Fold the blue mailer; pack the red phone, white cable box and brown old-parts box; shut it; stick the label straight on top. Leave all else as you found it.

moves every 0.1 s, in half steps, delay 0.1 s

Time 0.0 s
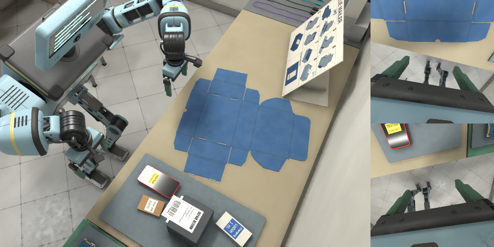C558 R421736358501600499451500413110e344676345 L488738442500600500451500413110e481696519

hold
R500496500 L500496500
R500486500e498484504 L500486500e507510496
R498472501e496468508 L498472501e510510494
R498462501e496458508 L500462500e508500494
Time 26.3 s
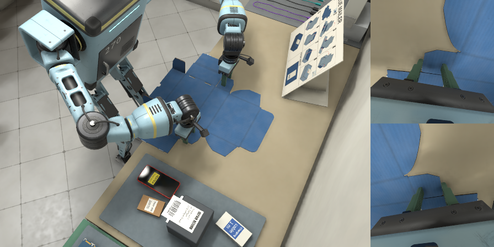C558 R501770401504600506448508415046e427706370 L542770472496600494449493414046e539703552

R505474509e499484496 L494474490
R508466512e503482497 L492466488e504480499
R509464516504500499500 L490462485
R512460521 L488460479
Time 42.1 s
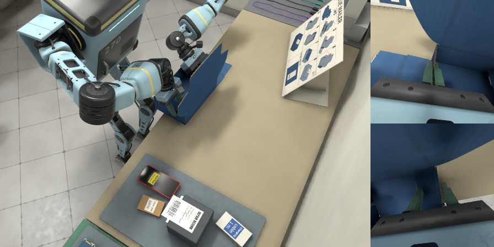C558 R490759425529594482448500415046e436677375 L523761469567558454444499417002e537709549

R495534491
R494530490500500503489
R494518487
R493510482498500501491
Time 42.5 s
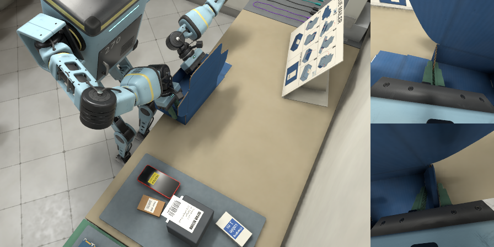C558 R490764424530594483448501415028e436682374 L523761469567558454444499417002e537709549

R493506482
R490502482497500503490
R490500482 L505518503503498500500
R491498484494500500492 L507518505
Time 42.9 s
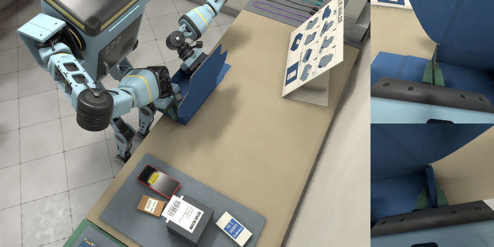C558 R489764422531594483448502415018e434682372 L523761468566559453443499418002e537709549

R500500482480500480500e505500503
R509504482469500461494e516514510
R507502489477500470500
hold
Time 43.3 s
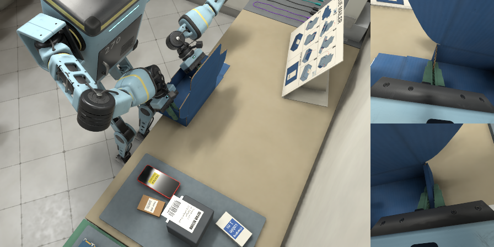C558 R490763420547583471447500415010e434683373 L523761468566559453442499418002e537709549

hold
hold
R500516497
R499528496
R498536494
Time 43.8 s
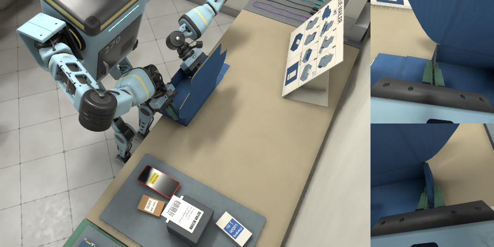C558 R490763420549582470447500415010e435684374 L523761468566559453442499418002e537709549

R495536491501498502500
R495532488
R494528487501498502503
hold
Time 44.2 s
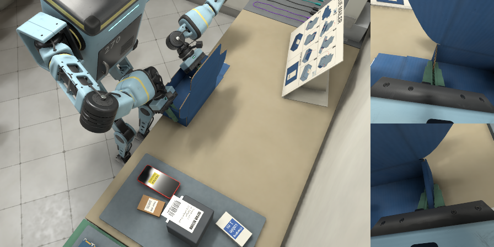C558 R490766420549582469447500415010e436686374 L523761468566559453442499418002e537709549

hold
R497522487
R498522488
hold
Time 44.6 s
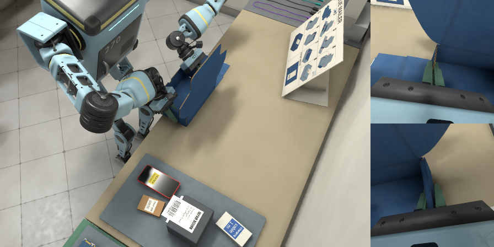C558 R489767420547583470446500416013e435686373 L523761468566559453442499418002e537709549

R500524487
hold
hold
R502518493496496495487 L508512504
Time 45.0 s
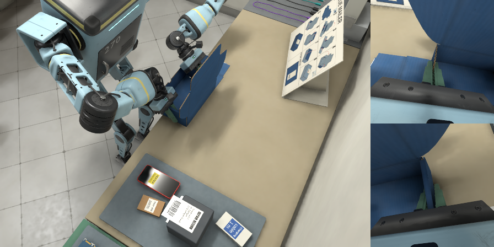C558 R489767420547583471446500416013e435686373 L523761468566559453442499418002e537709549

R505514496e505506503 L508506504503496500540
R505512496 L508504504503496500540
L506502500502496499538
hold
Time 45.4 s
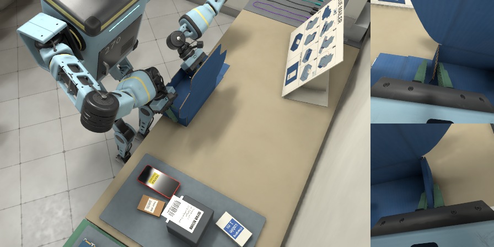C558 R489767420546584471447500415009e436686374 L523761469566560454443500418034e537709550

R505512496498498494500
hold
L500504500501500502500
L488508508506498510500
L476512515512496521500
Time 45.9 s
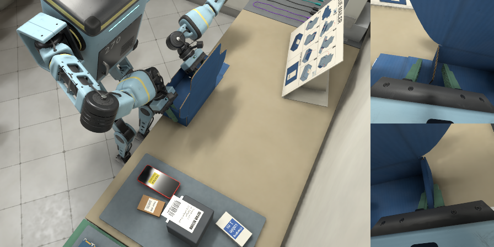C558 R489767420547584471447500415009e436686374 L523761469566560455444500417050e537709549

L469512519516494525500
L470512517516494525500
L481508508510496515500
L494504502
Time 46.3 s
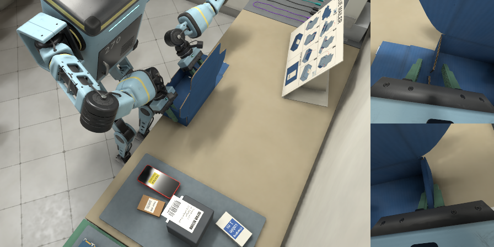C558 R489767420547584471448500415009e436686374 L517763473556575465447500415050e537709549

L500502500501500502500
L503502500501500502460
L502502499500500500460e502494496
L502502499500500500460
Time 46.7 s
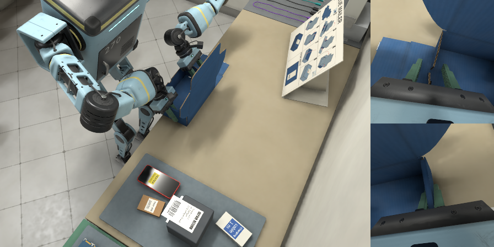C558 R489767420547584471448500415009e436686374 L516764473555577466448500415049e537709548

L502500499500500500472
L502500499
hold
hold
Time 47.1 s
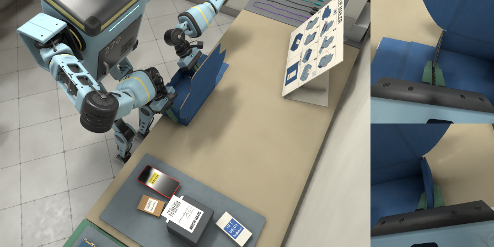C558 R489767420547584471448500415009e436686374 L516764473555576466448500415004e538708548

hold
hold
hold
L504504499
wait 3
L503502500500500500516
hold
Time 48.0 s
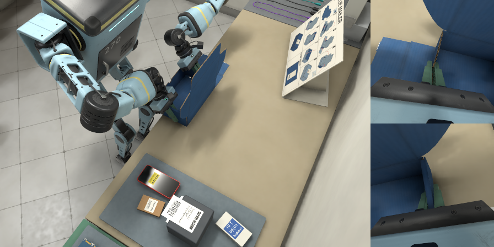C558 R489767420547584471448500415009e436686374 L517764473555576466448500415004e538708548

L502502499
hold
L503484497506500510504e501492504
L505454496516500525500
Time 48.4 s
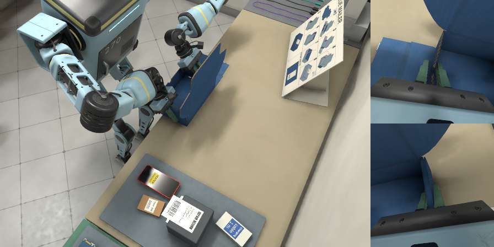C558 R489767420547584471448500415009e436686374 L517764473555576466448500415020e538708548

L505432496524500537500
L509434511518504543492
L521456540499510545500
L530480566485512544489
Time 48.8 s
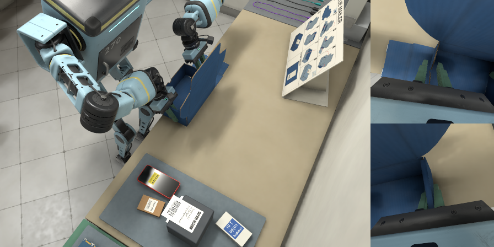C558 R489767420547584472448500415009e436686374 L518752474534591477447498415020e539699553

L531496586480512538500
L529506599478510532492
L518518608475508529500
L509530613475508526500
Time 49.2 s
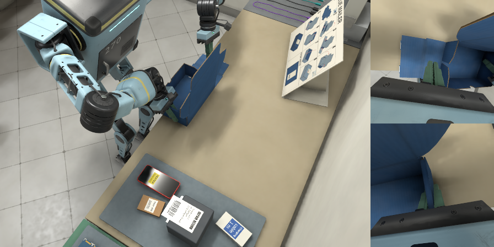C558 R489767420547584471448500415009e436686373 L524750491504593462444471422000e528696589

L507540610480508522500
L506548603483506517500
L506564597488504513500
L505572590489502509500
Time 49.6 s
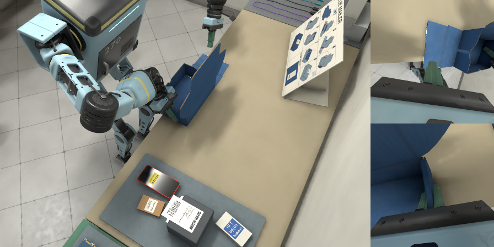C558 R489767420547584471448500415009e436686373 L526758515487584448447450432000e506690613

L502552558492502506500
L501520523
hold
L500500497
